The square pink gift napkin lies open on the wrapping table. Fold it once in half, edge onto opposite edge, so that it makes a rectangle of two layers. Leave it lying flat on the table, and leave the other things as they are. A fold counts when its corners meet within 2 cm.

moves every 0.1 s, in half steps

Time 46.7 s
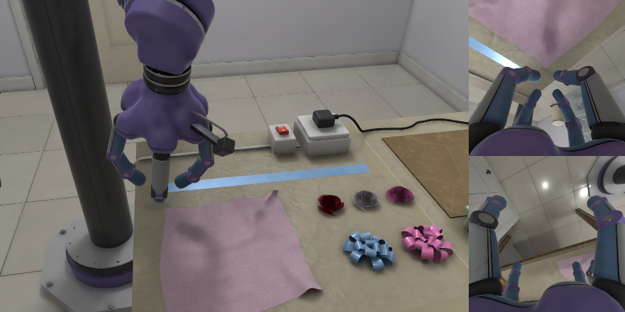C536 R406573325500600500584500555195t500390679i609500679m500609679r391500679 L469602378484598513508515401043t500532679i532500679m500469679r468500679

L503508500502500501500
L505516497502500504500
L507526495502500504500
L508532494
L507536495498502499500
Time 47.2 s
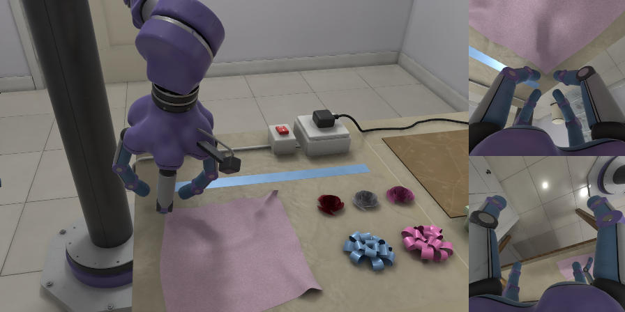C536 R406573325500600500584500555195t500390679i609500679m500609679r391500679 L471609377482597515507516402043t500532679i532500679m500469679r468500679

L507534498497502497500
L504528498497502495500
L503520500495500493500
L498510499
L500504500
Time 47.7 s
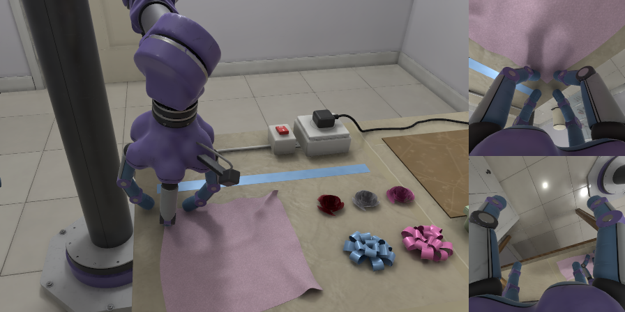C536 R406573325500600500584500555195t500390679i609500679m500609679r391500679 L471614376485598513507514401043t500532679i532500679m500469679r468500679

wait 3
L500502500
L500504500
L500506500
hold
L499506502
hold
Lt500501501
hold
Lt500502501i501501500
hold
Lt500496501i496501500m500505500r505500500
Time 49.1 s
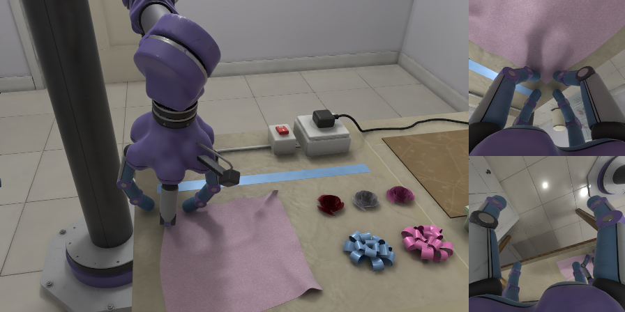C536 R406573325500600500584500555195t500390679i609500679m500609679r391500679 L472615376486598512507513401042t500531678i531500678m500469679r468500679

L502506501
L503508500t500496500i496500500m500505500r505500500
L503508500t500495500i495500500m500505500r505500500
L504506501t500495500i496500500m500505500r505500500
L506506500i496500501m500506500r505500500
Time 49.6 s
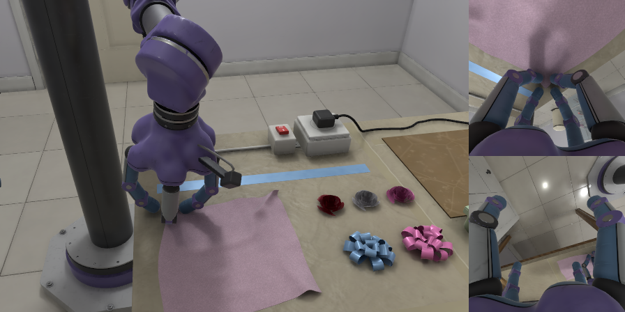C536 R406573325500600500584500555195t500390679i609500679m500609679r391500679 L472615375486598512507513401025t500522678i524500678m500477679r476500679

L504506498t500496501i496500501m500506500r505500500
L504506498t500496501i496500501m500506500r505500500
L504506498t500496501i496501501m500506500r505500500
L506508500t500495500i495501500m500506500r506500500
Lt500495500i495501500m500506499r506500499
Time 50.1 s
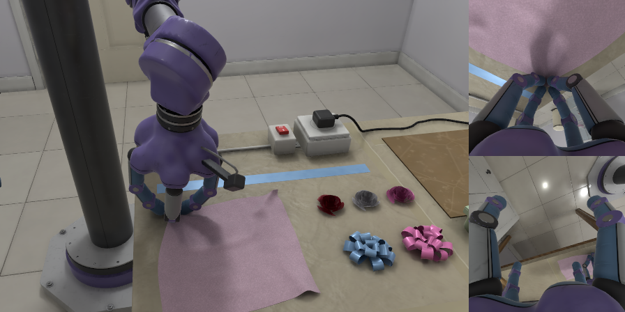C536 R406573325500600500584500555195t500390679i609500679m500609679r391500679 L473615374485598512507513401009t500513679i516499679m500485680r483500679

L503508500t500496500i495501500m500507499r506500499
L504508498t500496500i496501500m500506499r506500499
Lt500496500i496501500m500506499r505500500
L506506500t500496500i495502500m500507500r506500499
Lt500495500i495502500m501508501r508501499
